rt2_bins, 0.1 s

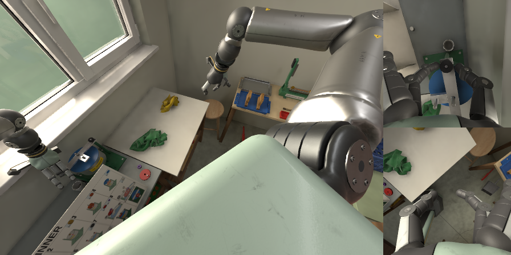R 500 -405 391, 25 0 -97, -1 -100 0, 37, tips 0 -28 145, 23 102 129, 0 26 146, -23 102 129. L 592 403 217, -13 24 -96, 93 36 -3, 31, tips 0 25 145, 23 -100 131, 0 -24 146, -23 -98 133. Base. Camera 116 -40 838, 46 -30 -84, -54 -84 0

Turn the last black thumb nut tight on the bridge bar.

0 128 128 128 128 128 128 180 128 128 128 128 128 128 128 128 128 128 128 128 128 128 128 128 128 128 193 128 128 128 128 128 128 128 128 128 128 128 128 128 128 128
